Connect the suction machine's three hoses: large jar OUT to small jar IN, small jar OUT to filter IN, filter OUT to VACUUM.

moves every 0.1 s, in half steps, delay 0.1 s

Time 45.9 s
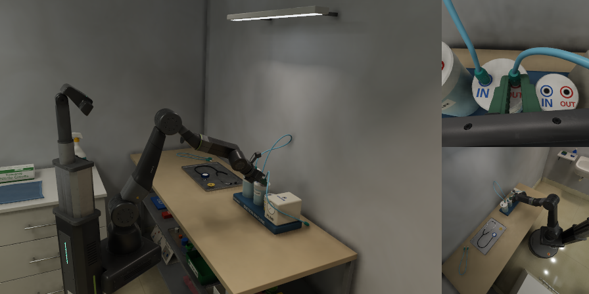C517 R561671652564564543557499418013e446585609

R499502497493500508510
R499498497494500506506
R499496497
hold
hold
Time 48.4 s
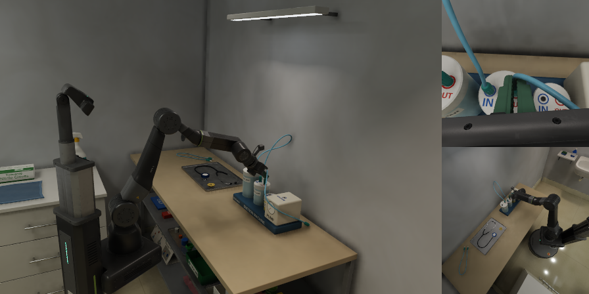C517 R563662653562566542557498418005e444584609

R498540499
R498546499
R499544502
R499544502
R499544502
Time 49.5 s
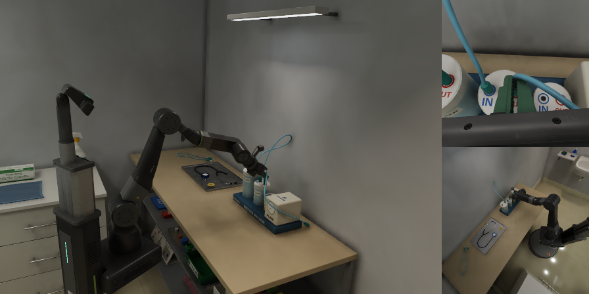C517 R563663653561568541557499418005e444584609

hold
hold
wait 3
R497494501
R497492501
hold
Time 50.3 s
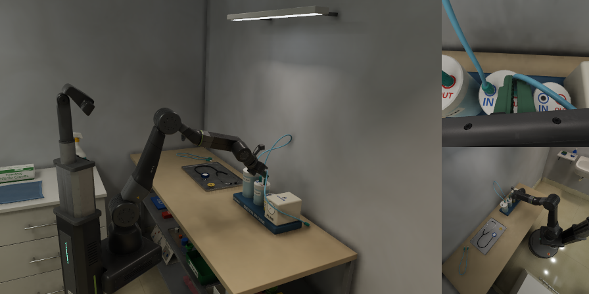C517 R563662653560569541557499418005e444584609

hold
R497494501501500498515
hold
hold
hold
R491494495
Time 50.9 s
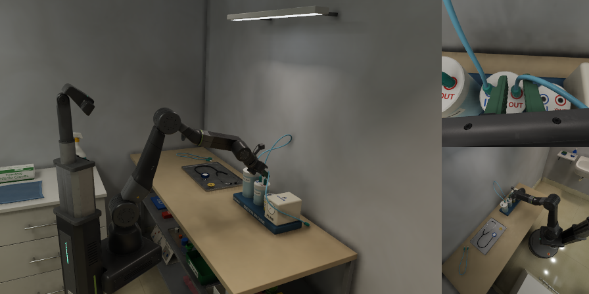C517 R563661653561568541557499418020e444584609

R483482490
R468460480
R451438468
R451432457507510504500
R464446446521524512500
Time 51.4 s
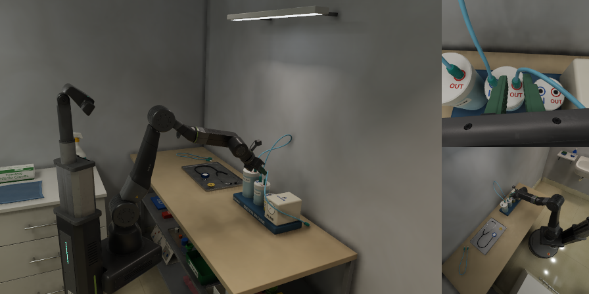C517 R555652648561568541557499418020e433579603

R481464435535540524500
R494476419546556532500
R504486415552564538514
R508494420554566539500
R510498423556566540500
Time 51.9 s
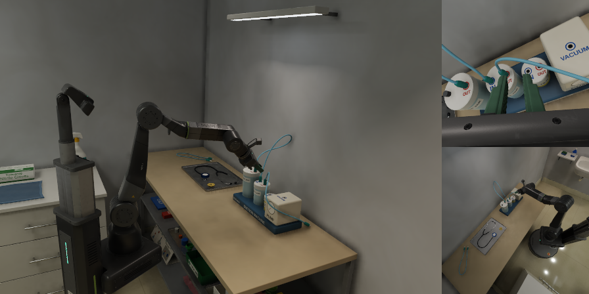C517 R553644626561569539502548412026e428577596

R510498428556566540500
R512498429556568540500
R511498431556568540500
R510498432557566538500
R510498432557566538500
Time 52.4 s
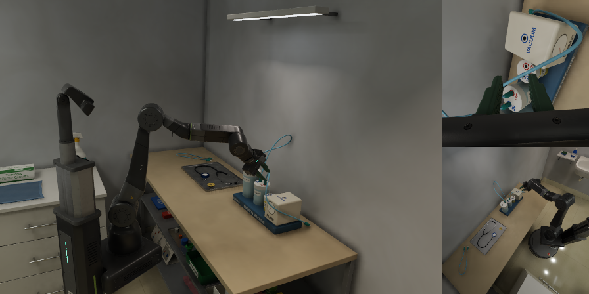C517 R557644607559571538437570467034e432578592

R511498431557566538500
R511498431557566538500
R511498426558568536500
R511498422558568536500
R512498420556564535500
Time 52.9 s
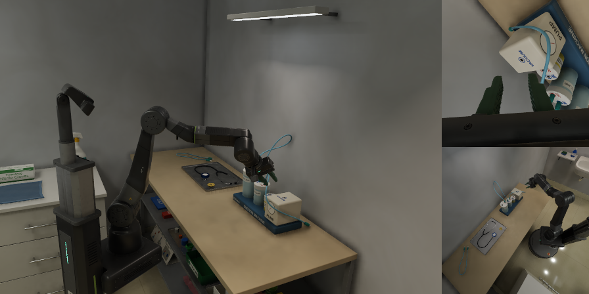C517 R560644587558571540420539546034e438580585

R512498420551558533500
R512500429539548524500
R508498445528534516500
R504498463517522510500
R504498477509512505500
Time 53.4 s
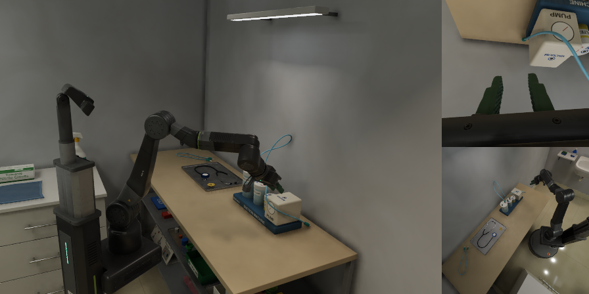C517 R563644570559569541441503580034e443582579

R501498489503506502500
hold
hold
hold
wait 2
R499502502
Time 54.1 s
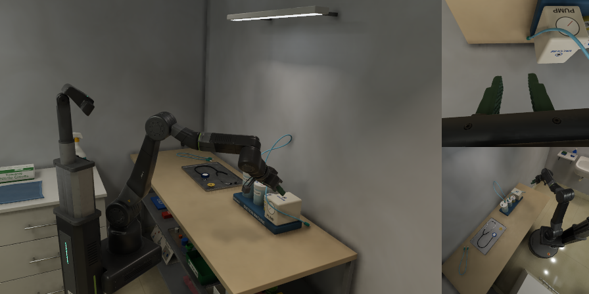C517 R564644568560569540444500583034e443582578

hold
hold
hold
R495502509500490500508
R492508518501478498500
R487516532500462496500
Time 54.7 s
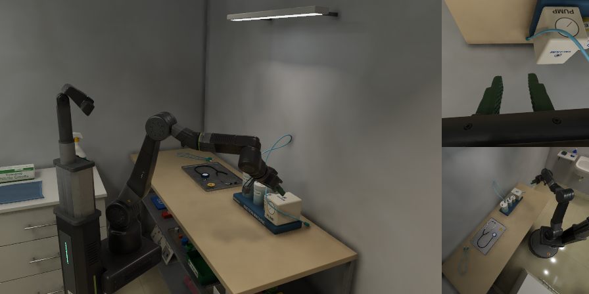C517 R563645569558569543440500580034e445583578

R479522546498446495500
R474528559498428495500
R474534568499418493500
R476538569499416493500
R478538565501420494500
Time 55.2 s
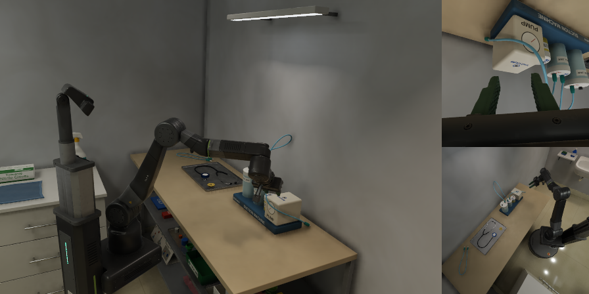C517 R558652583527567569405505532042e458591575

R482540561500442496500
R488542555499466497500
R492534548501484498500
R496528537
R498520524
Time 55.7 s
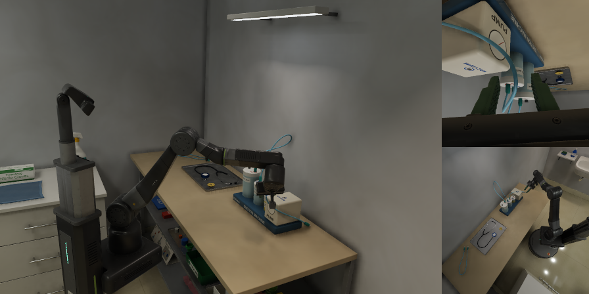C517 R555664599501567575401508494042e467597579

R498512512
R499504506
hold
hold
hold
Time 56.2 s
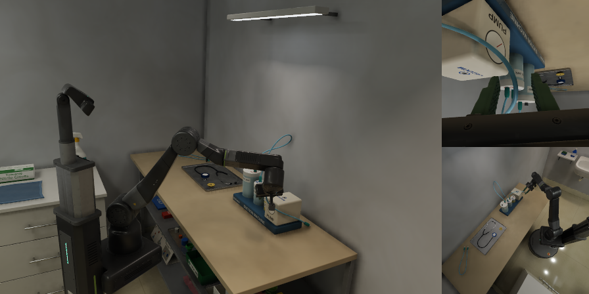C517 R555665601501567575401508494042e467597580

R497498501500500500497
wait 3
R498500499500500500497
hold
R497498501500500500497
hold
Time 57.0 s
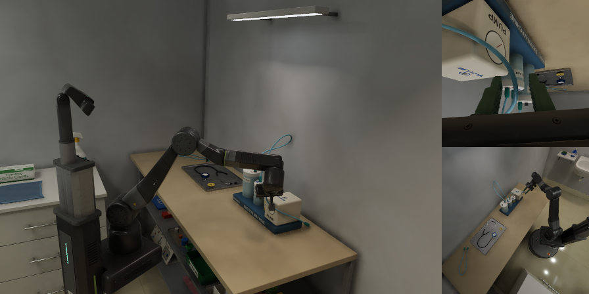C517 R555666601501567575401508494033e467597580

R497498501500500500497
hold
R498498499498500499497
hold
R497498501500500500497
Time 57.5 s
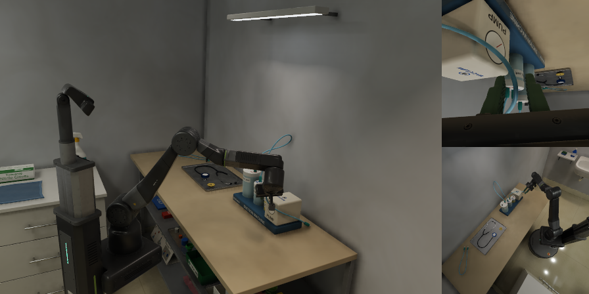C517 R555665601501567574401508494027e467597580

hold
R497500501500500500497
hold
R497498501500500500497
hold
